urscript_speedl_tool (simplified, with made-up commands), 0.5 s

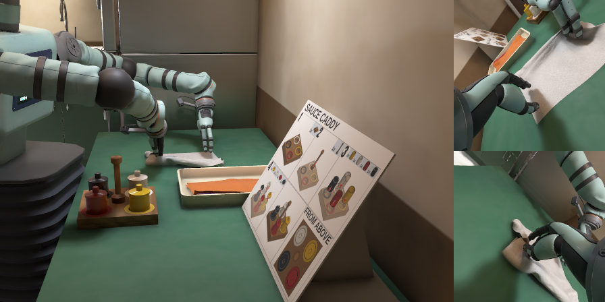R -204 456 1428, 0 99 16, 10 -16 98, 0, tips 17 47 99, 18 71 107, 4 35 103. L -67 451 1535, 0 100 0, -24 0 97, 44, tips 11 -29 104, 17 -81 107, 3 -90 105. Base. Camera 483, 0 29 96, 100 -1 0

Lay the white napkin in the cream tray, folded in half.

right: speedl(in_tool([0.001, -0.001, 0.001, 0.00, 0.00, 0.00]), a=5)
right: rq_move(255)
right: set_thumb([0.000, 0.000, 0.000])
right: set_index([0.000, 0.000, 0.000])
right: set_middle([0.000, 0.000, 0.000])
left: speedl(in_tool([-0.002, 0.015, 0.024, 0.00, 0.00, 0.00]), a=5)
left: rq_move(110)
left: set_thumb([0.000, 0.000, 0.000])
left: set_index([0.002, -0.002, 0.001])
left: set_middle([0.000, 0.000, 0.000])
set_base([0.000, 0.000, 0.000])
